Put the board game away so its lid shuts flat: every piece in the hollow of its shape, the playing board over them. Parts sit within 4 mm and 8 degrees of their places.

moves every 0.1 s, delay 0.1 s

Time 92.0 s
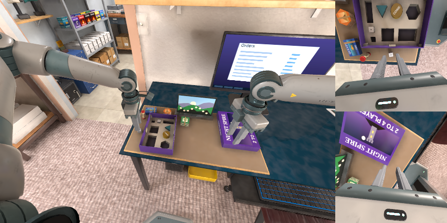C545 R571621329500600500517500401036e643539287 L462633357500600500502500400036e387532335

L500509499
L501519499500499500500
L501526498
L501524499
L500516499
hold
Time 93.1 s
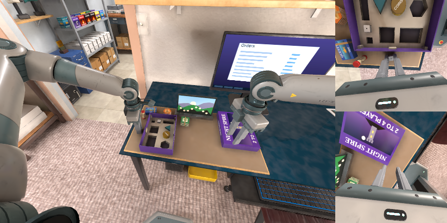C545 R571621329500600500517500401036e643539287 L462642357500600500503500400018e389537337

L499497500
L500485500500500500496
L501470501e499483496
L509454506500502500500e504473497
L518447514500505500500e516471502
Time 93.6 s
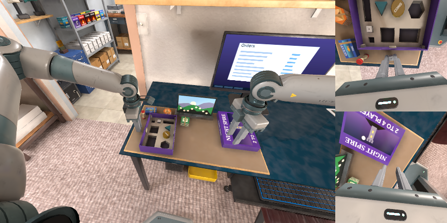C545 R571621329500600500517500401036e643539287 L463636357500600501502501400018e388535336

L533459528500509500500e533480513
L544478536500512500500e545493521
L542498535500511500500e546504523
L531508526500508500500
L516508513
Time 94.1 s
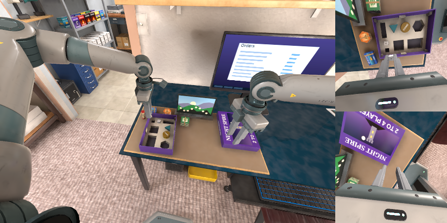C545 R570621329500600500517500401036e642540287 L477625369500600499489499401018e401528340

hold
hold
hold
L499500500
L500502500
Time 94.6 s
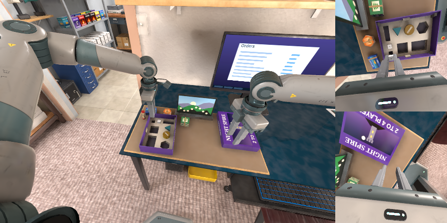C545 R571621329500600500517500401036e643540287 L480627372500600500487500401018e405530343

L500511499501500502500
L501521498501500504500
L501527498501500504500
L500527499
L500521499
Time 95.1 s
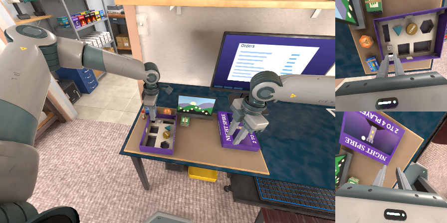C545 R571621329500600500517500401036e643540287 L480634372496600501487500401018e408533345

L499515498e506507503
L500507498e505503502
hold
L500500499
hold
hold
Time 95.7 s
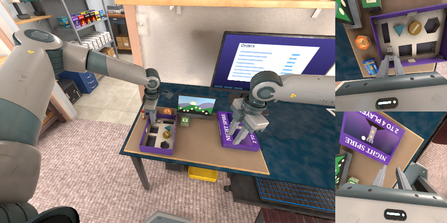C545 R571621329500600500517500401036e643539287 L480639371496600501487500401018e410535346

L500499499500500500510
L500499499500500500504
hold
hold
L499495499
L499486499
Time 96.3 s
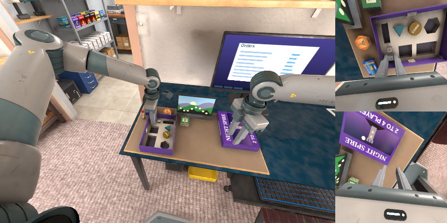C545 R571621329500600500517500401036e643539287 L480639371496600501487500401022e410535346

L501473501
L504460504500499500500
L514460513500497499500
L529472528500493498500e530492507
L541490539500490498500e546504513
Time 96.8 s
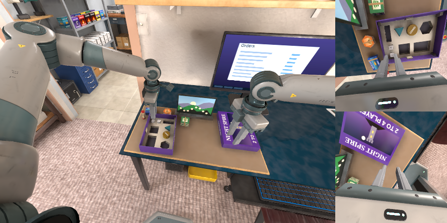C545 R571621329500600500517500401036e643539287 L482628373496600501488500401022e410530344

L545502545500489498500e553514515
L539510538500491498530e546521513
L526516526500494498500e533520509
L513516513501496498500
L504511505
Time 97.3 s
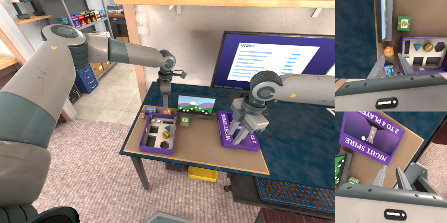C545 R570621329500600500517500401036e642539287 L498628389499600499501499400052e428534349

hold
hold
hold
hold
hold
L500510498
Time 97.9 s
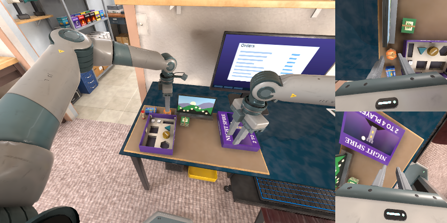C545 R570621329500600500517500401036e643539287 L500631391500600500503500400052e429536350

L500520498
L500528497
L499525499
L500516499500500500500
hold
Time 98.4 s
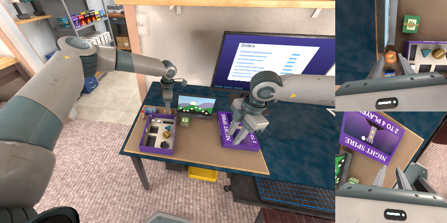C545 R570621329500600500517500401036e643539287 L500640390500600500503500400052e430541351

L499501499
L499499499500500500486
hold
hold
hold
L499497499500500500496
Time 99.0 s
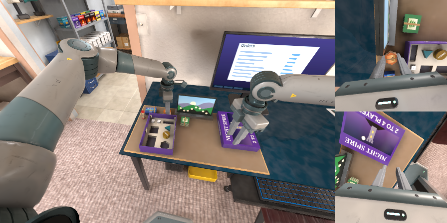C545 R570621329500600500517500401036e643539287 L500641390500600500503500400041e431543351

L499486499e501492499
L499472498500499500500e500483498
L499456492500494500500e495471495
L499449481500488500500
L498458466500477500500
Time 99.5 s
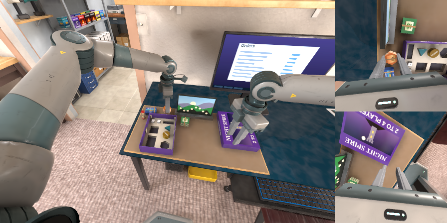C545 R570621329500600500517500401036e643539287 L500631389500600500507500400041e430537350

L497474453500469500500
L497489446499463500500e488477492
L497496444499461500500e492479493
L497499443499460500500e495480493
L496500443499460500500e498483494
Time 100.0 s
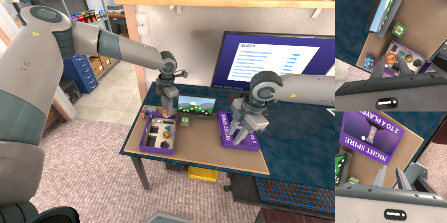C545 R571621329500600500517500401036e643540287 L499622369500600501553501415041e423524346

L497500443499460500500e499482494
L497499443499460500500e502482494
L497499443499460500500e505482494
L497501445499462500500e507484495
L497505454499469500500e509491498
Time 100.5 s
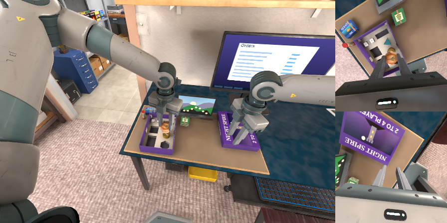C545 R571621329500600500517500401036e643539287 L498622345500600501592501460041e423514343

L498510466499477500500e509498501
L498509481499487500500e506502502
hold
L500500497500498499500
L500499499
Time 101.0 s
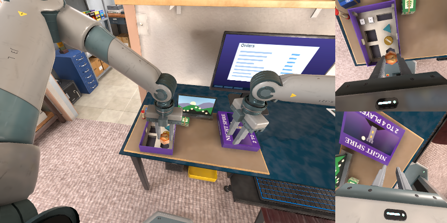C545 R570621329500600500517500401036e642539287 L497625334500600500599500486041e426512342

hold
L499501500500500500500
L499510501
L498521502
L498528502
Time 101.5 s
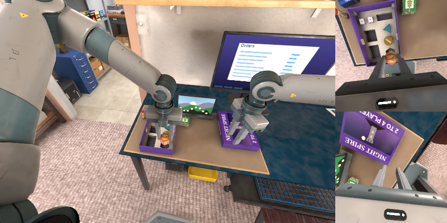C545 R571621329500600500517500401036e643539287 L497627334500600500599500486041e426512343

L499529500e504526510
L499522499e500527509
L499516498e496527508
L499512499
R499499499 L499510499
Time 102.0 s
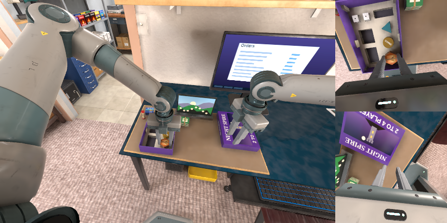C545 R570621329500600500517500401036e643540287 L497637334500600500599500486041e427523346

L500507500
hold
hold
L499499499
hold
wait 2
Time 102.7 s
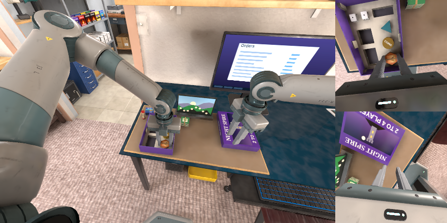C545 R570621329500600500517500401036e643540287 L497640334500600500599500486041e427526347

L499499499500500500510
L499499499500500500504
hold
hold
L500494499
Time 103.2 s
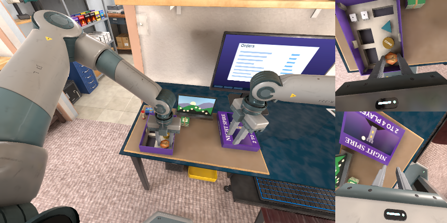C545 R570621329500600500517500401036e643539287 L497640334500600500599500486045e427526347

L500483499
L502467502
L504451506
L514451519500501500500e500473491
L528465538500502500500e516485497
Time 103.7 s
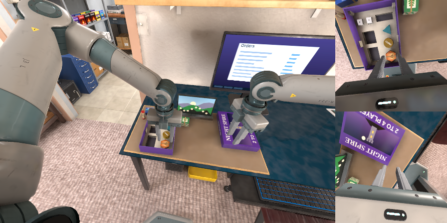C545 R570621329500600500517500401036e643539287 L498628336500600500599500486045e425520345

L540485554500503500500
L546497562500503500500
L546503563500504500511
L545505563501504500500e547526510
L538510553
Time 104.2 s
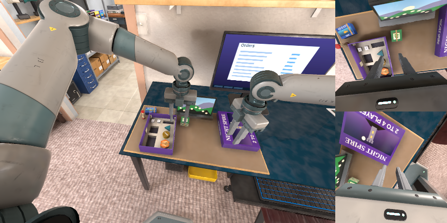C545 R570621329500600500517500401036e642539287 L515622359500600499598500482056e436520347

L527517538502502499500
L515518521
L505513509
hold
L499501499501500500500
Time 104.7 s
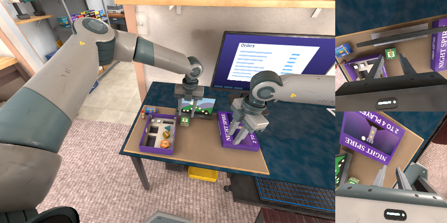C545 R570621329500600500517500401036e642539287 L525628372500600499598500479056e448530349

hold
hold
L499508500
L499517499
L499524499
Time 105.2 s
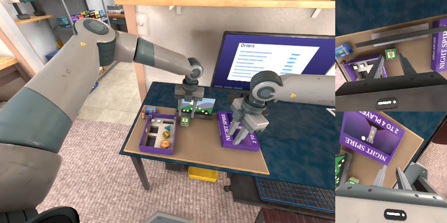C545 R570621329500600500517500401036e642539287 L525630373500600500598500479056e449530349

L500525499
L499523499e506514502
L499519499
L499511499
L499505499
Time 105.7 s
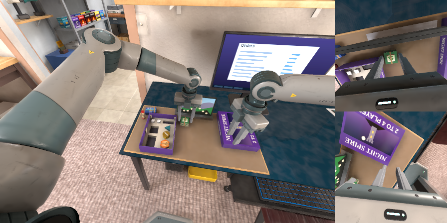C545 R570621329500600500517500401036e642539287 L525640372500600500598500479056e450536350

hold
L499500499500500500486
L499499499
hold
hold
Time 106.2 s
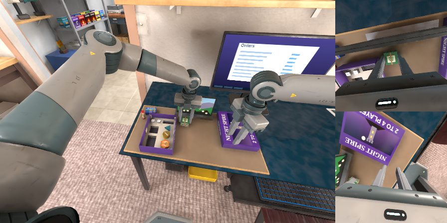C545 R570621329500600500517500401036e642539287 L525641372500600500598500479046e451537350

L499497499
L499485499500500500496
L498471499500501500500
L492456497500507500500
L484450494500515500500e478472495
L473459490500526500500e469475495
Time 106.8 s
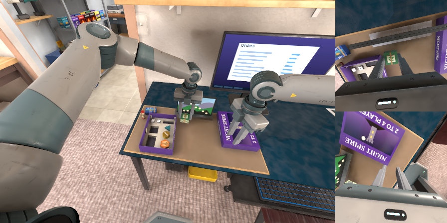C545 R570621329500600500517500401036e642539287 L524631372500600500597500475046e449533350

L464474487500534500500
L459489485499539500500
L458496485499540500500
L459498486500540500500
L459499485500540501500e460502495
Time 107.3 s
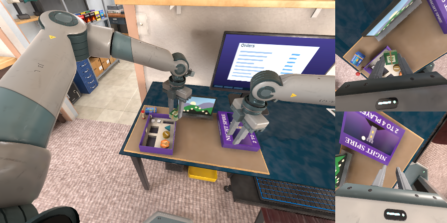C545 R570621329500600500517500401036e643539287 L508622367500600500571500430046e432526348

L459499485500540501500e461501493
L458499485500541501500e461502492
L458500485500541500500e459504490
L459501485500540500500
L466506487500534500500
